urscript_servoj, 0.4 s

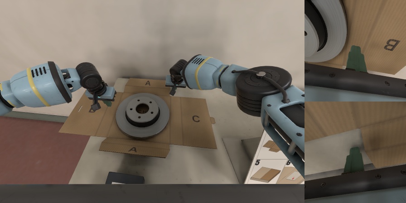R joints 109 7 -118 45 -90 52 -129, 714 -133 16, 36 -4 -93, 12 99 0, 0. L joints 103 42 -91 97 72 -76 51, 556 216 67, 19 -2 -98, 10 99 0, 0. Torso joints 431. Base. Head 0 50. Camera 178 0 536, 64 0 -77, 0 -100 0
servoj([1.9056, 0.1202, -2.0656, 0.7775, -1.5677, 0.8997, -2.2502]) # right
rq_move(255) # right
servoj([1.7968, 0.7376, -1.5834, 1.6897, 1.2617, -1.3192, 0.8883]) # left
rq_move(255) # left
set_torso([0.431])
set_base([0.000, 0.000, 0.0000])
set_head([-0.0004, 0.8732])

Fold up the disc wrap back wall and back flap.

servoj([1.9011, 0.1182, -2.0659, 0.7728, -1.5675, 0.8981, -2.2519]) # right
servoj([1.7807, 0.5526, -1.5815, 1.3127, 1.2072, -1.1493, 0.7345]) # left
set_torso([0.432])
